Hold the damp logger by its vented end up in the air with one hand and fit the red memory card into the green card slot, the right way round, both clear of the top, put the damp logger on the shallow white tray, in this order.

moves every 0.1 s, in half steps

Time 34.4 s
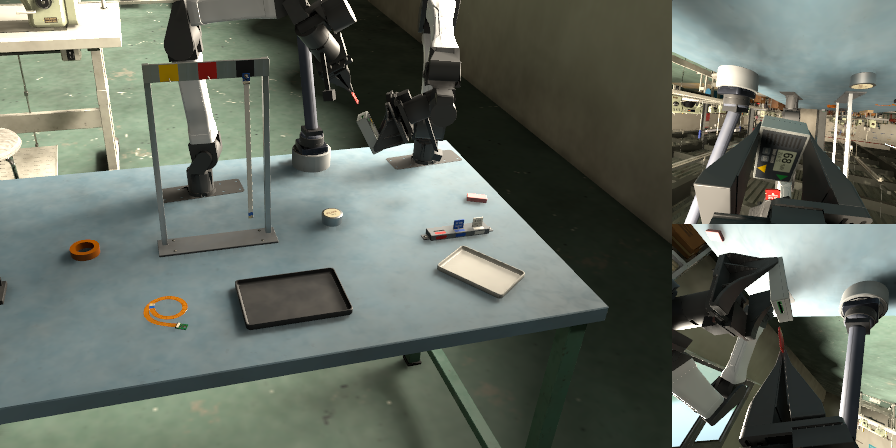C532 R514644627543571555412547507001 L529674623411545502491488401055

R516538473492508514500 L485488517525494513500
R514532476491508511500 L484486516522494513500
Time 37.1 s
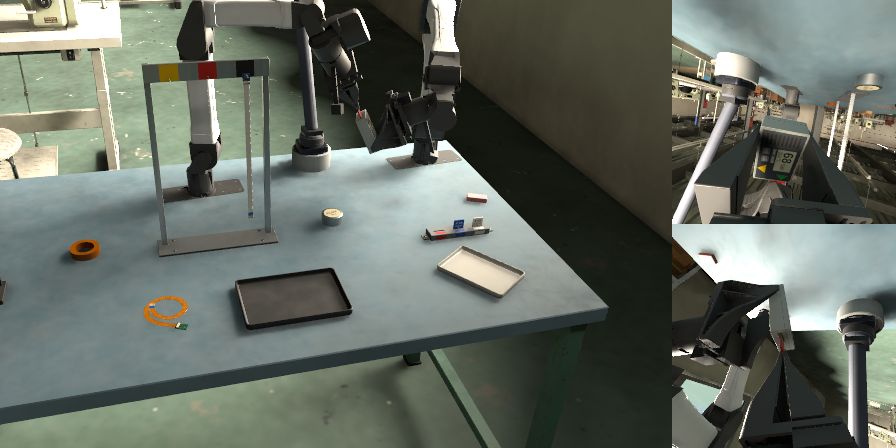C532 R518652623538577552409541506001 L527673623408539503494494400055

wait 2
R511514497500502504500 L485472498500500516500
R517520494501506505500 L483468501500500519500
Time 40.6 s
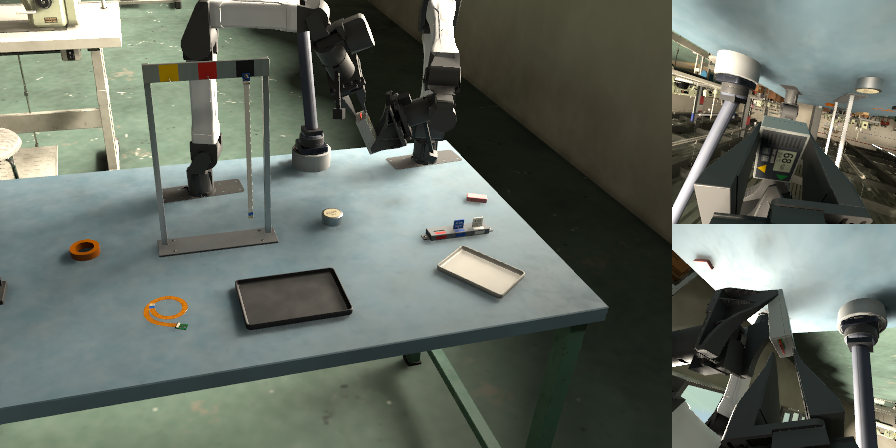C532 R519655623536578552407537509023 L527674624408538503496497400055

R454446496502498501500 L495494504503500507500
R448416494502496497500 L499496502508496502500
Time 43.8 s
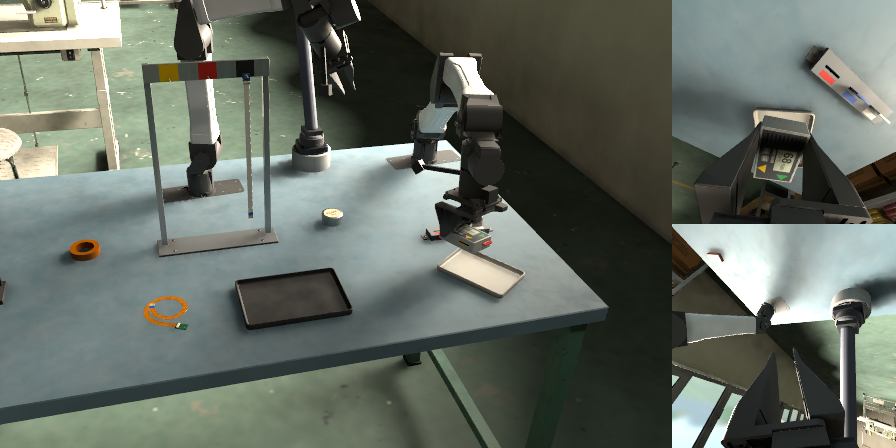C532 R512641621539576552409540509023 L568689550506599485575506566055

L537530454498452485500
L527522467497468489500
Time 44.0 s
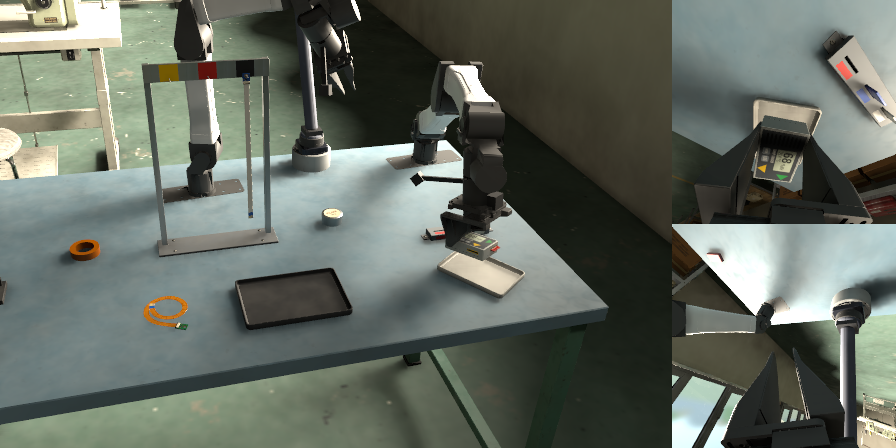C532 R512641621539576552409540509023 L570692546510598484568504573055

L520512482
L513508494
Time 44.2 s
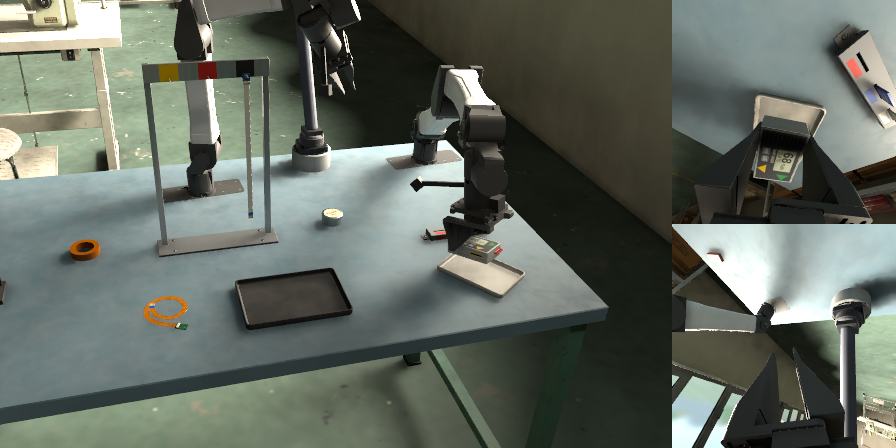C532 R512641621539576552409540509023 L571692545512598485565504576055

hold
hold
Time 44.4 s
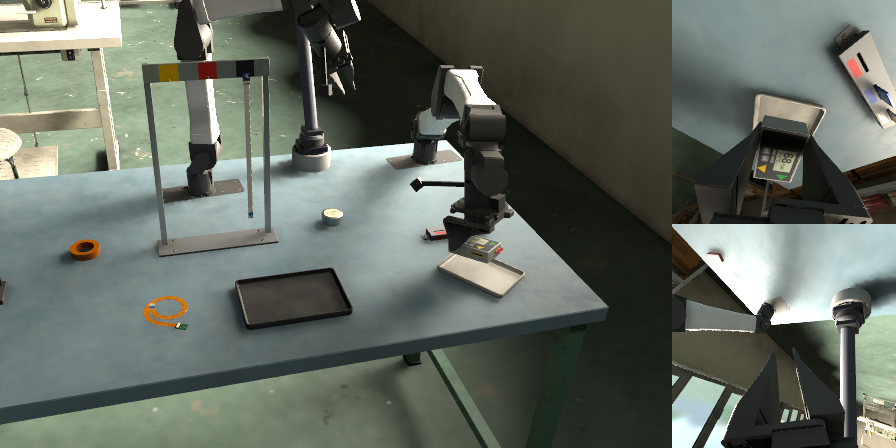C532 R512641621539576552409540509023 L571692545513598485564504576055

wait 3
L505520503506500506500
L505532508511506513500
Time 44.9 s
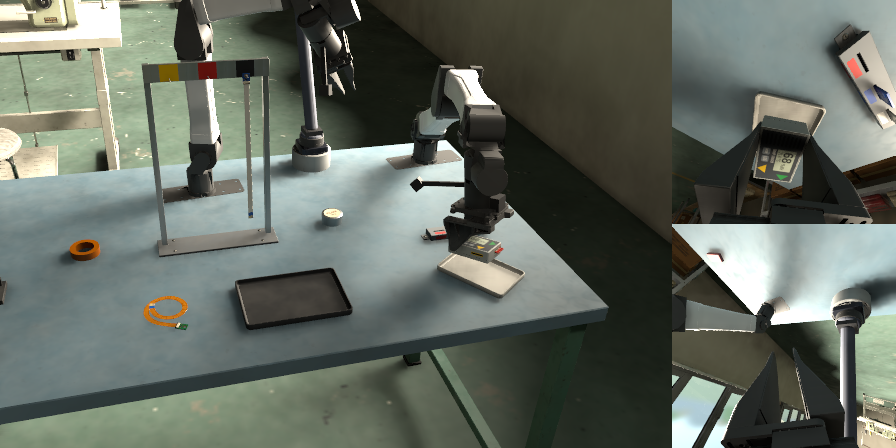C532 R512641621539576552409540509023 L571692545513598485564504576055

L506546506511506516500
L508552498509506517500
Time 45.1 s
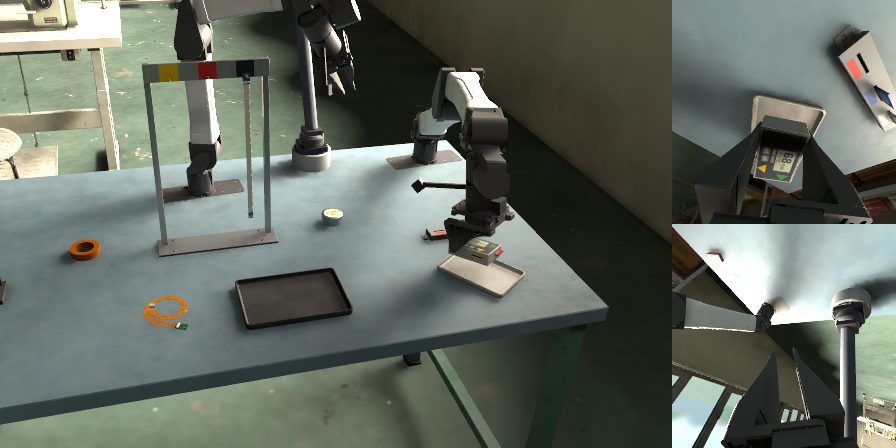C532 R512641621539576552409540509023 L571694546510599486565504576055

R496488500 L507542492503504511500
L504524489496504507500
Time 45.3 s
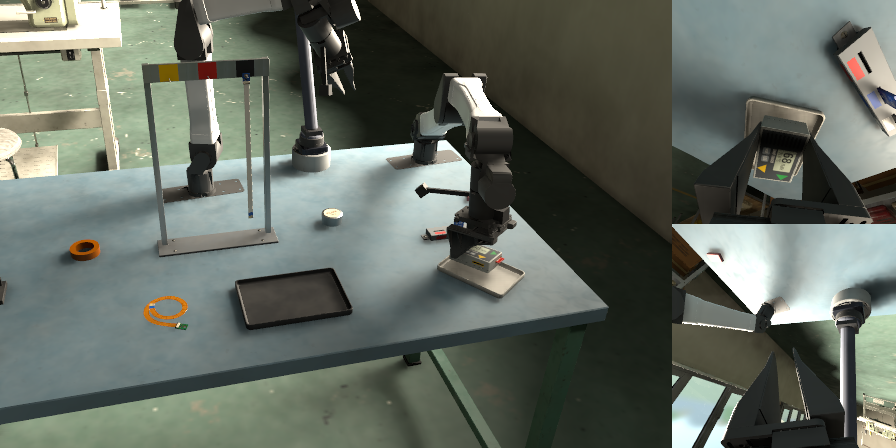C532 R512641621539576552409540509023 L573698546507599489565504576055

L500506488
L499498495
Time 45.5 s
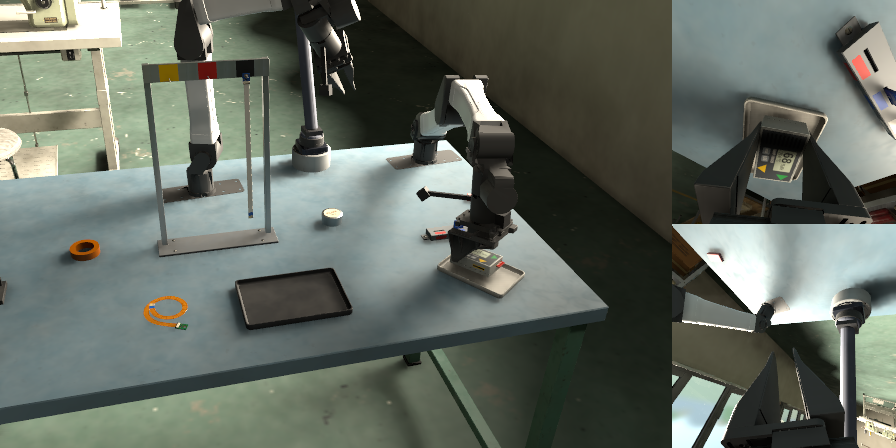C532 R512641621539576552409540509023 L573700546506599489565504576055

L499488495492502502500
L500478493490502501514
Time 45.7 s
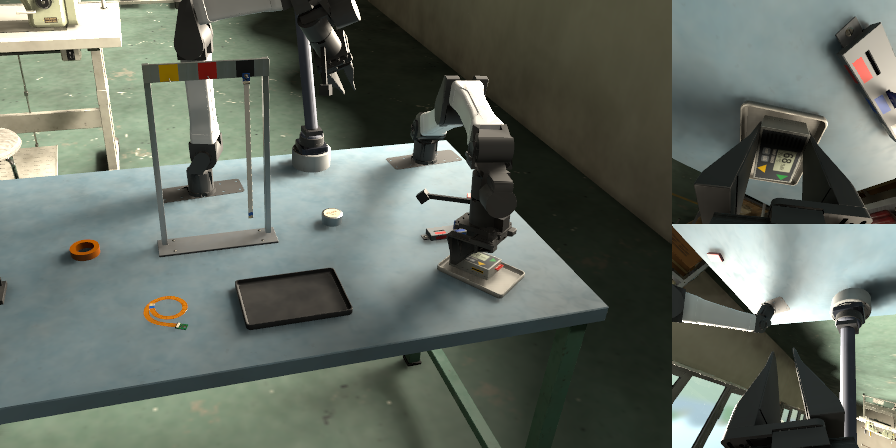C532 R512641621539576552409540509023 L573701546506599490565504576055

L500480493
hold
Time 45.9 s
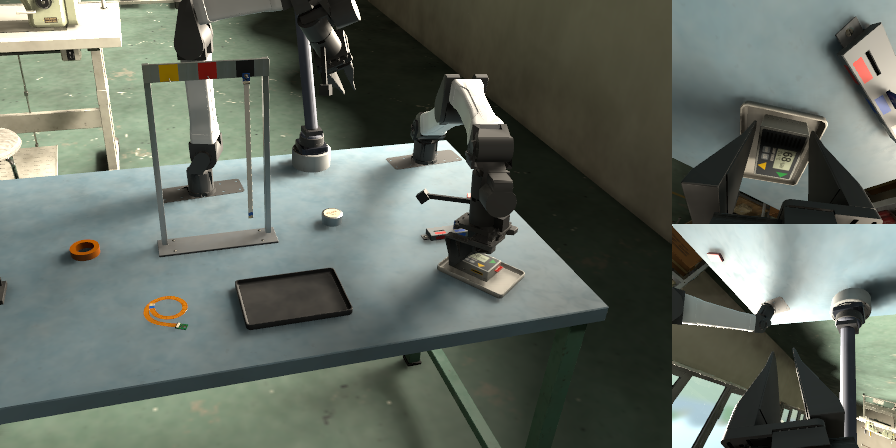C532 R512641621539576552409540509023 L573701546506599489565504576069

hold
hold
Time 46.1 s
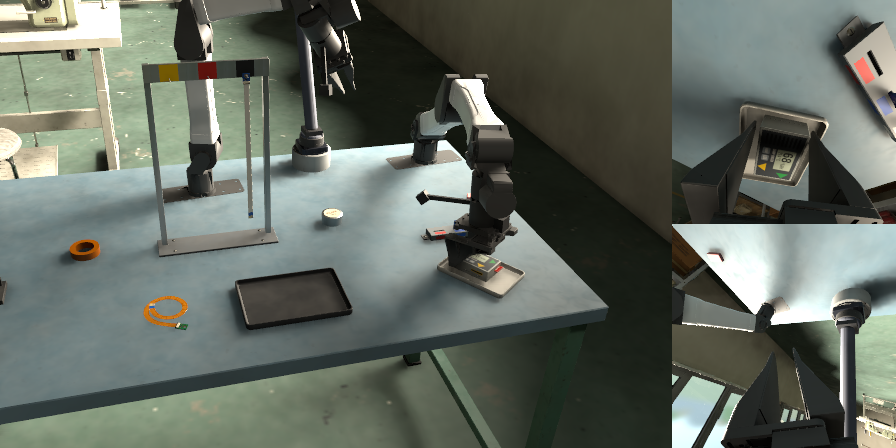C532 R512641621539576552409540509023 L573701546506599489565504576069

hold
hold
L501454503496502502500
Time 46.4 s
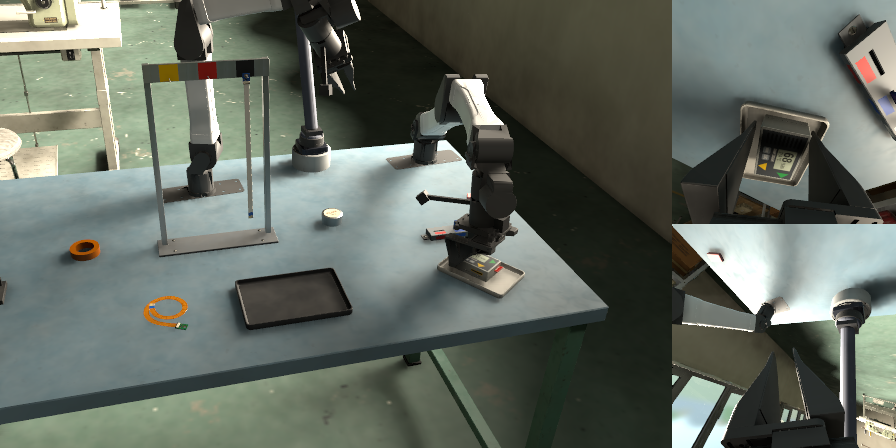C532 R512641621539576552409540509023 L573701546506599489565505576069

L501434514
L501412526498504503500
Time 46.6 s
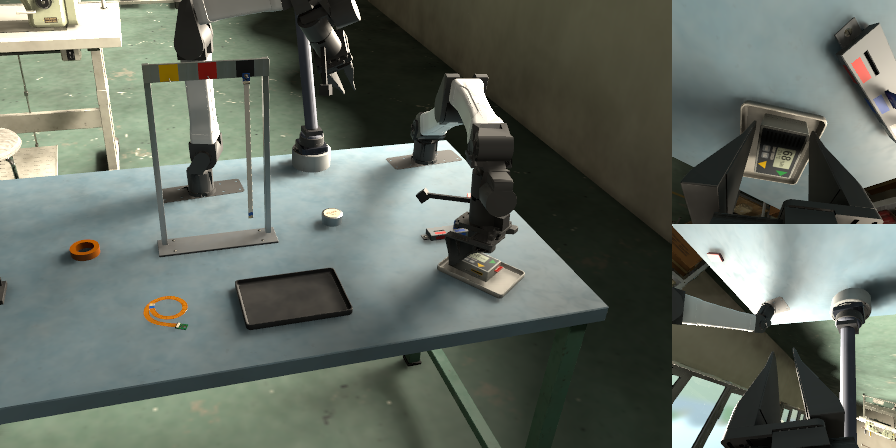C532 R512641621539576552409540509023 L573700547506599489565504576069

L499398537
L500390551
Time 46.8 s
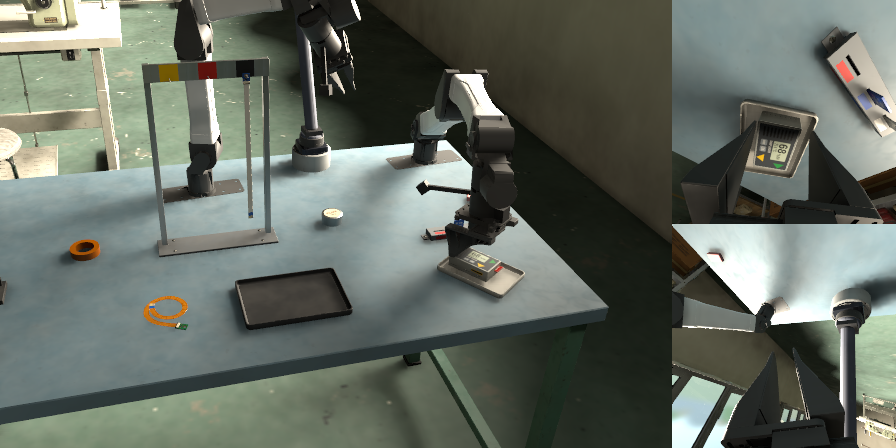C532 R512641621539576552409540509023 L572695549505599490566504575069

L500390558
L499404564
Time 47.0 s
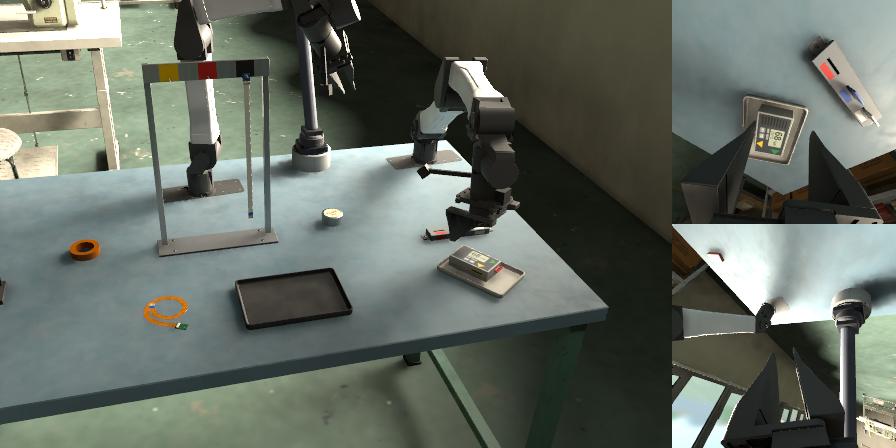C532 R512641621539576552409540509023 L572687552506599488566506575069

L497424559
L497448545
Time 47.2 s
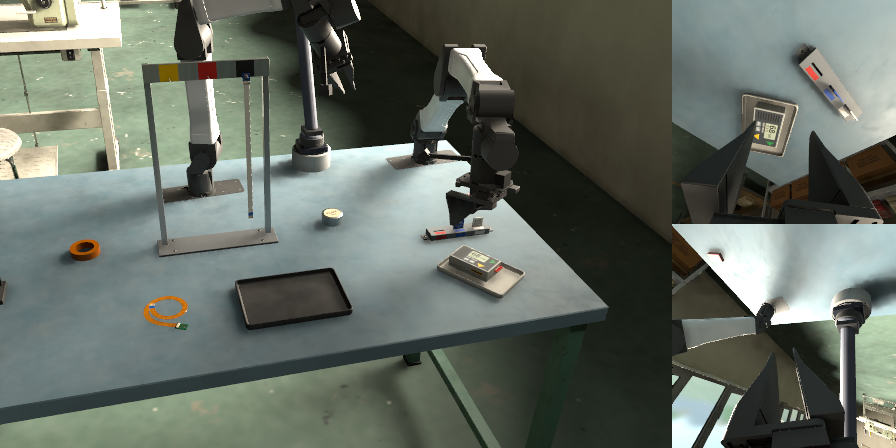C532 R512641621539576552409540509023 L572682556506599487566506575069

L498464531
hold
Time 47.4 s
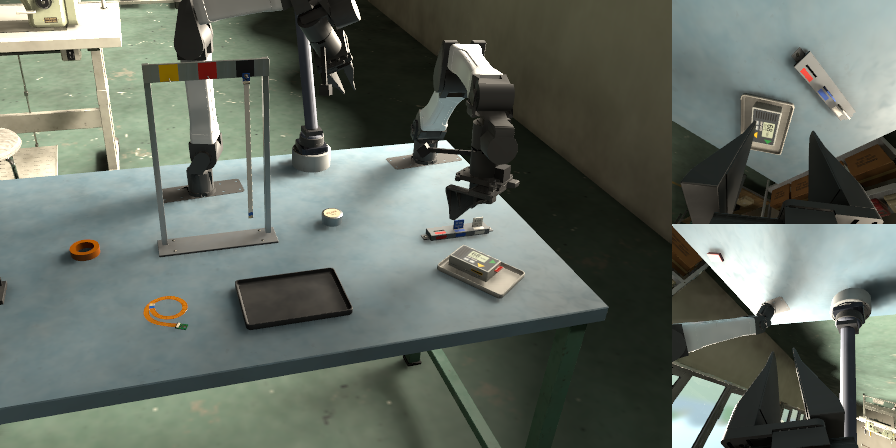C532 R512641621539576552409540509023 L572680558506599488566506575069

L500482516
hold
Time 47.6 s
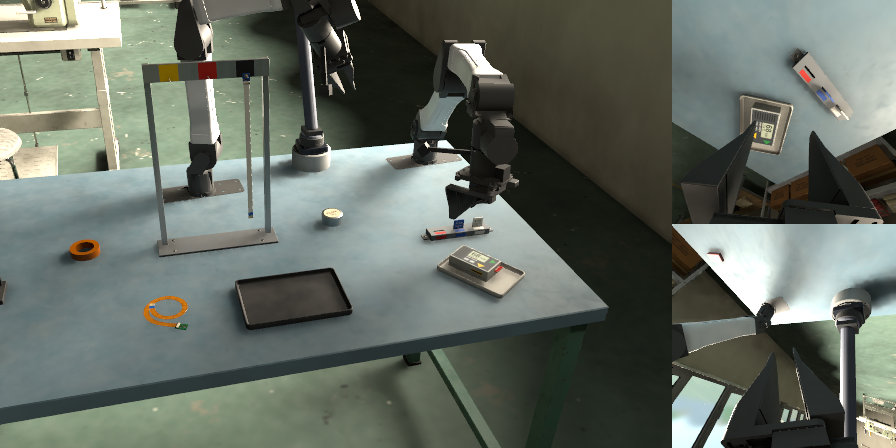C532 R512641621539576552409540509023 L572680558505599488566505575069

hold
hold
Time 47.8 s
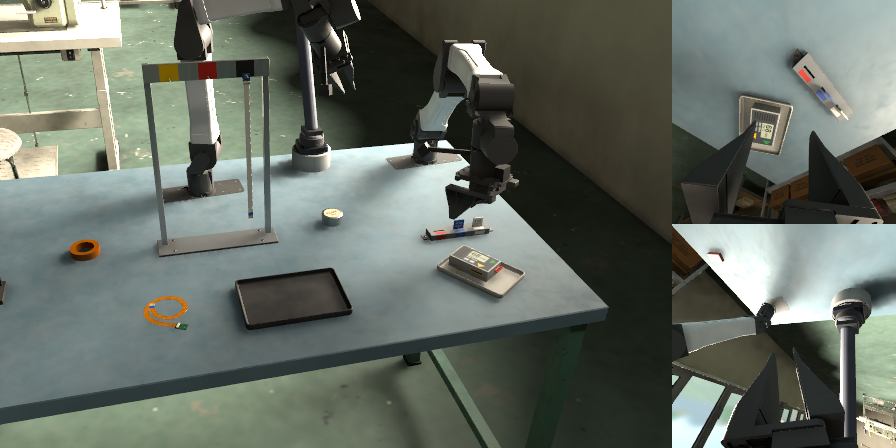C532 R512641621539576552409540509023 L572680558505599488566505575069

L500482512
hold
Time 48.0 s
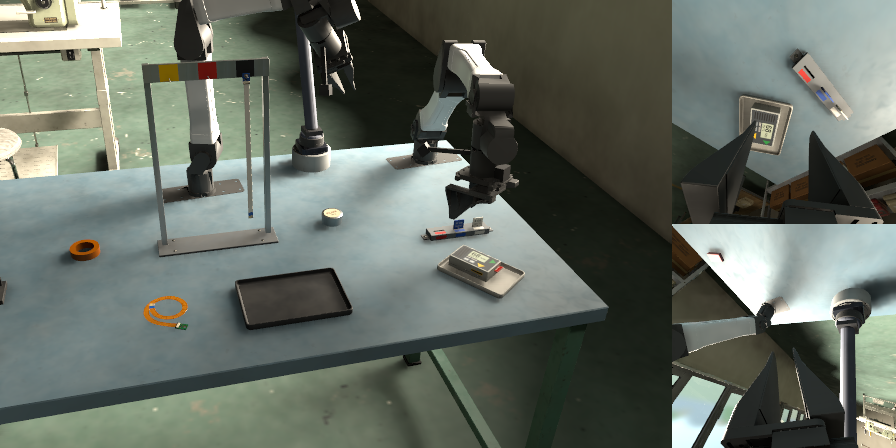C532 R512641621539576552409540509023 L572680558505599488566505575069

hold
hold
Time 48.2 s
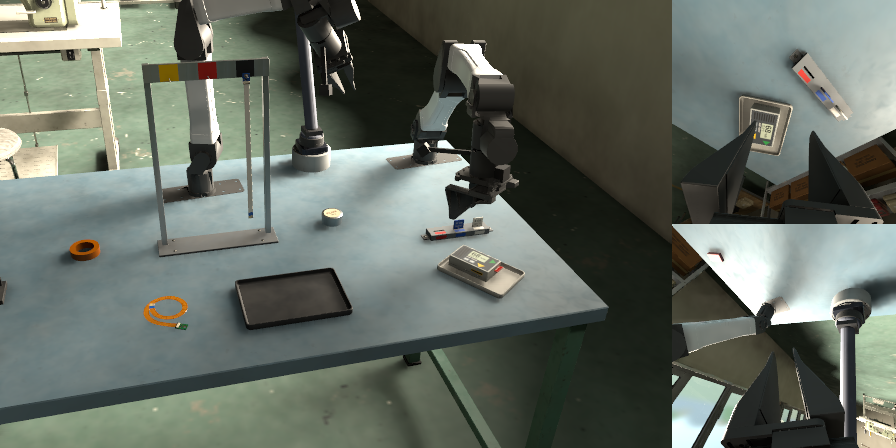C532 R512641621539576552409540509023 L572680558505599489566505575069

done
